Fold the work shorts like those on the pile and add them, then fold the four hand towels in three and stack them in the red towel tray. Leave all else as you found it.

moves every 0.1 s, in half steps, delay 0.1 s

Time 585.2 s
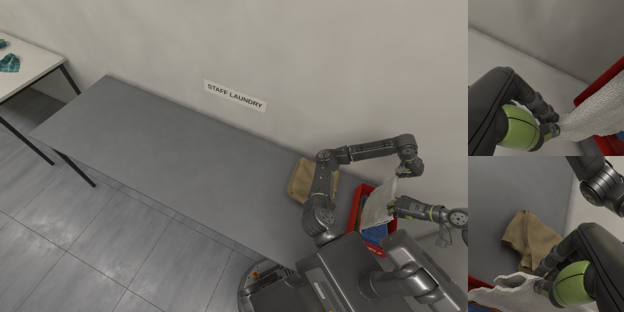C557 R674717319511598518417499555000t512536625i520550625m501551627r488547622l473549610e701672225 L701715363511598518413501549000t515465625i521451625m507451626r488453622l472451610e615710377

R492514494500494500500 L484514501500494500500
R492514494500494500500 L481518502500494500500
R491512495500494500500 L482518500500494500500
R494510495 L487512500
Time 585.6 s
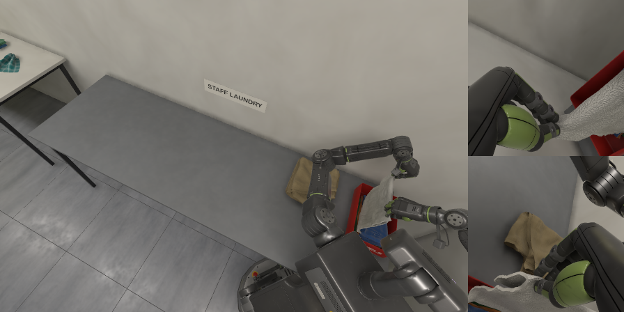C557 R673720318510598518414499552000t513536625i520550625m501551627r488547622l473549610e702675226 L698719364510598518411501546000t515465625i521451625m507451626r488453622l472451610e611712378

R496508496501496498500 L490508497500496500500
R498504495 L495504497
R503502495 L502502496
R525510486 L522510487
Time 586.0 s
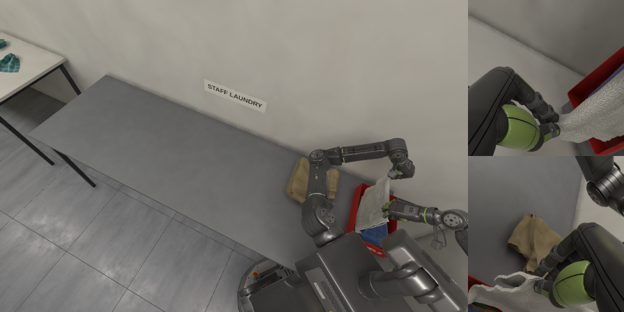C557 R672722318510598518413500550000t513536625i520551625m501551627r488547622l473549610e702676226 L697721364510598518410501543000t515465625i521451625m507451626r488453622l472451610e609713379

R546520476e512520477 L546518476
R552528472e514526473 L555526472
R549532473e513528475 L549532473
R545540478e511530483 L545540478
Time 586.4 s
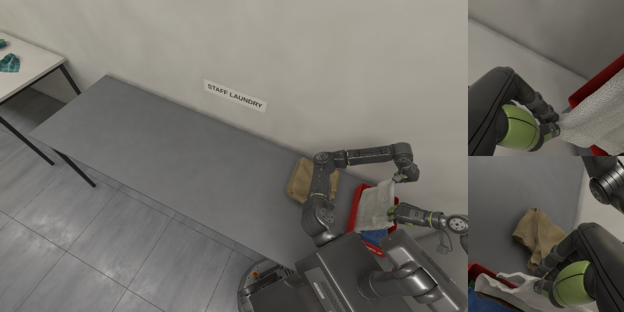C557 R682727314510598518413500550000t513536625i520551625m501551627r488547622l473549610e705681220 L706726360510598518410501544000t515465625i521451625m507451626r488453622l472451610e618715375

R542546479500500500500e510534485 L544548480501500498500
R547552479e510538485 L546552481
R552554477500498500500e509540487 L548556480
R556554477e507542490 L551556479501498498500
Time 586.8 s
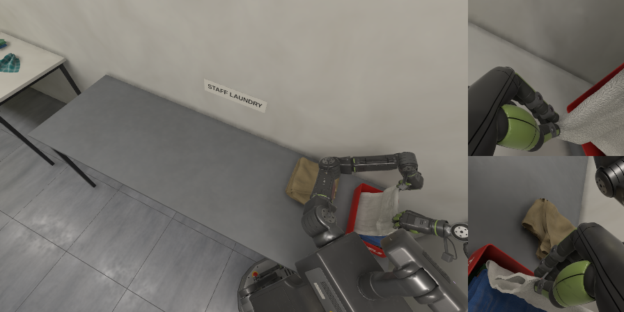C557 R690737310510598518413499550000t513536625i520551625m501551627r488547622l473549610e707686218 L715736357510598518410501544000t515465625i521451625m507451626r488453622l472451610e622719372

R556556477e505540494 L552558477
R555556476e504536493 L555556476500498500500
R552550477 L552554477
R546542481501498498500 L544544480
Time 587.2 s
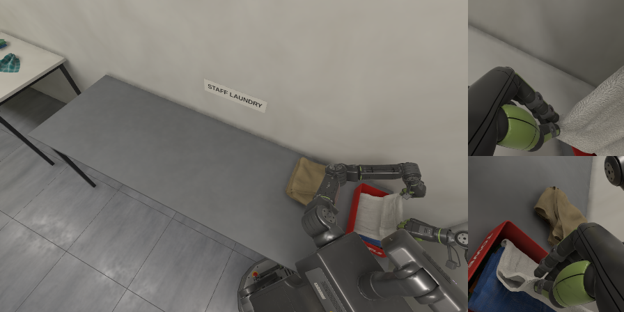C557 R704751305509598518413499549000t513536625i520551625m501551627r488547622l473549610e708697214 L729751352509598518409501542000t515465625i521451625m507451626r488453622l472451610e632724363

R538534483 L535534484
R524524488 L524524488
R511514492 L513514491
R504506496 L504504496501500498500
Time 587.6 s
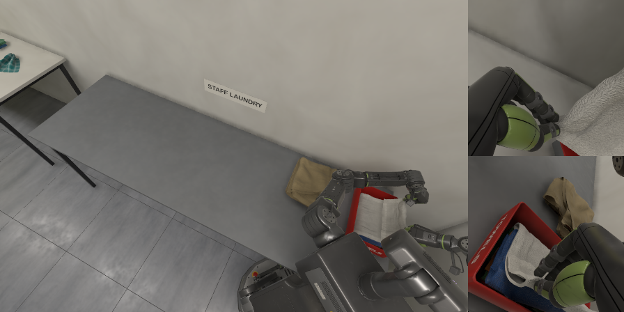C557 R712758302509598519412499548000t513536625i520551625m501551627r488547622l473549610e708701214 L736758349509598518409501542000t515465625i521451625m507451626r488453622l472451610e637725359

hold
hold
hold
hold
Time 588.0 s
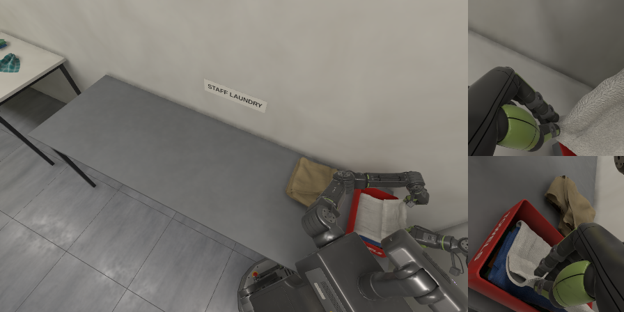C557 R712759302510598518412500548000t513536625i520551625m501551627r488547622l473549610e708701214 L736759349510598519409501542000t515465625i521451625m507451626r488453622l472451610e637725359

R504486496502502501500 L504488496
R513476491503502499500 L512480490
R523470485504500497500 L522472484503498499500
R530468480504500497500 L530468480505498498500
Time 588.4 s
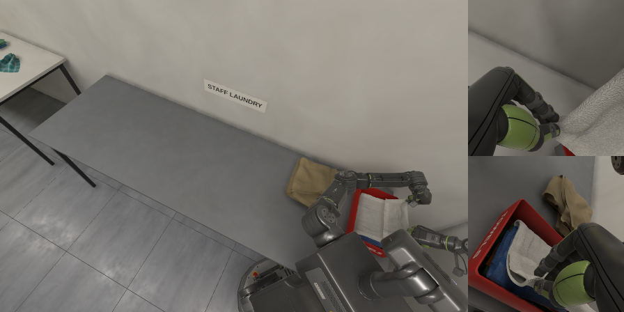C557 R715756301510598519413499548000t513536625i520551625m501551627r488547622l473549610e708700213 L738756348510598519409501542000t515465625i521451625m507451626r488453622l472451610e639724358

R534468477505500498500e503488490 L536466478506500496500
R536470478505500498500e499484493 L536468478
R535474480504500497500e500492496 L533472479504500497500
R528478480504500497500e503500499 L527478482505500498500
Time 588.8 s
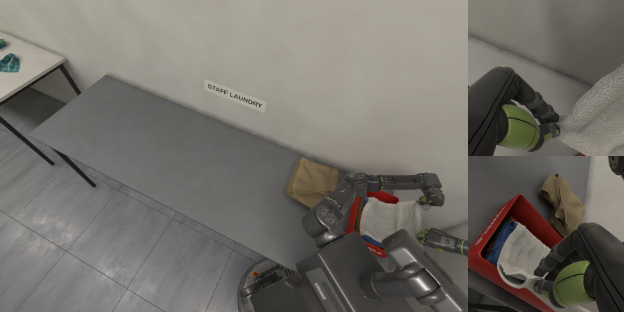C557 R724749296511597523412499548000t513536625i520551625m501551627r488547622l473549610e708697210 L747749343511597522409501542000t515465625i521451625m507451626r488453622l472451610e647717350

R521480486e500498500 L521478486
R516484490e498494504 L516482490502500496500
R505494494 L507492495
hold
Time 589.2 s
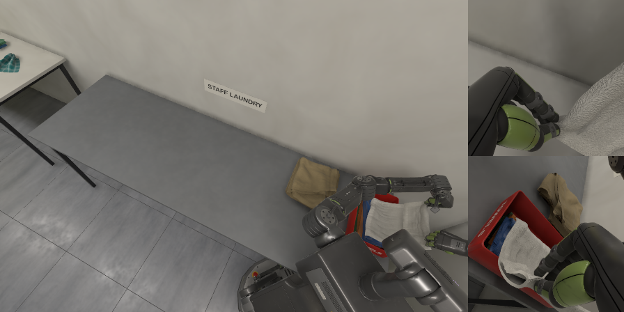C557 R728747294512596524412499548000t513536625i520551625m501551627r488547622l473549610e709696209 L752747341512596524409501542000t515465625i521451625m507451626r488453622l472451610e651715347

hold
R498498499
R498498499
hold
hold
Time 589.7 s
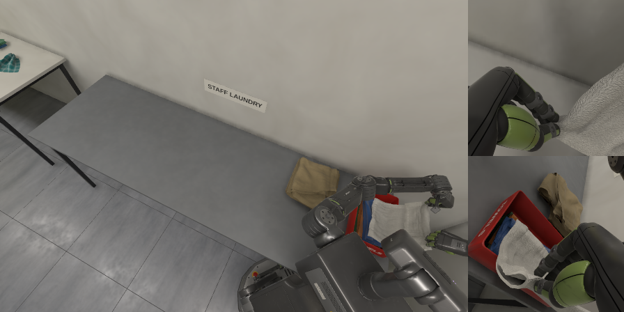C557 R728746294512596524412499548000t513536625i520551625m501551627r488547622l473549610e709696209 L752746341513596524409501542000t515465625i521451625m507451626r488453622l472451610e651714347

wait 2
R492492503 L487494503
R483484507 L479486507499500502500
R468470515 L466470514
R455456518498498499500 L455456518499500502500
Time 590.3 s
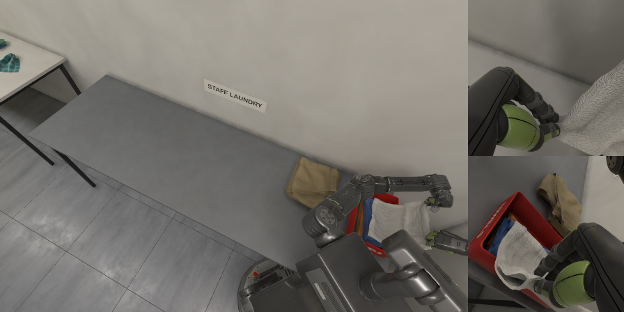C557 R726744295512596524412499548000t513536625i520551625m501551627r488547622l473549610e708695209 L749745342512596524409501542000t515465625i521451625m507451626r488453622l472451610e648715350

R445446519497498501500 L446446522496500503500
R439438523496500503500 L441440524
R435436526496500503500e495460520 L436436524496500503500e465478543
R435436526496500503500e493458523 L435436526496500503500
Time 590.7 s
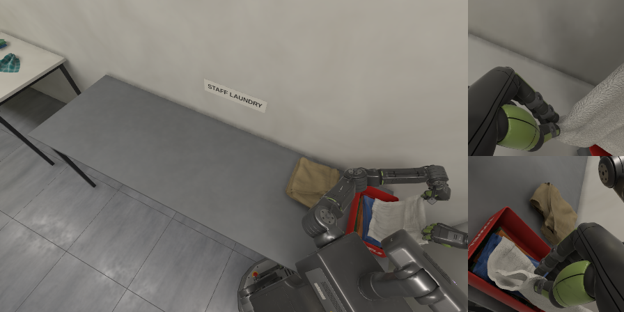C557 R714733300511597522412499548000t513536625i520551625m501551627r488547622l473549610e708687211 L738733347511597522409501542000t515465625i521451625m507451626r488453622l472451610e641712360

R439440523495500502500e490462524 L438438525496500503500
R443448520496500503500e490468524 L443446520494500504500
R451454518 L451452518
R462462512 L461460514
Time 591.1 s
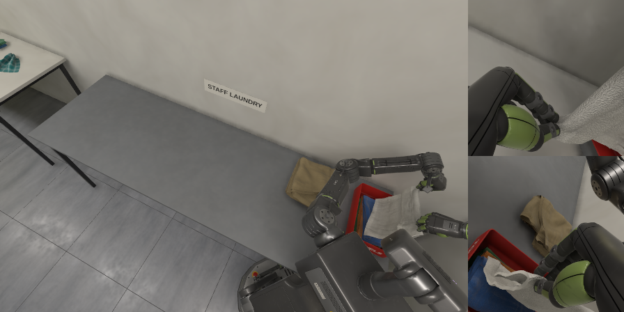C557 R701721306510598519412499548000t513536625i520551625m501551627r488547622l473549610e705679215 L725721352510598519409501542000t515465625i521451625m507451626r488453622l472451610e634708367

R471472508500500500500 L471470508
R478480504 L479480505
R487486500 L487486500
R494492499 L492490498
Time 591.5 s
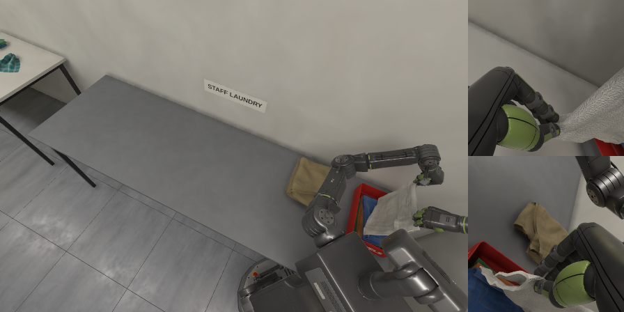C557 R696715308510598519412499548000t513536625i520551625m501551627r488547622l473549610e705677217 L719715355509598519409501542000t515465625i521451625m507451626r488453622l472451610e631707369

R496496498 L496494498
hold
hold
hold
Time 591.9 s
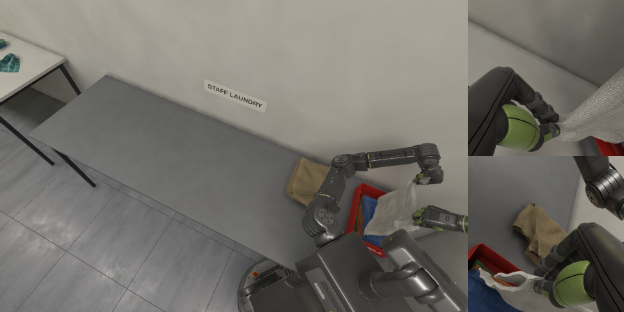C557 R695715308509598519412499548000t513536625i520551625m501551627r488547622l473549610e704677217 L719715355509598518409501542000t515465625i521451625m507451626r488453622l472451610e631707369

hold
hold
R499496493
L498496495
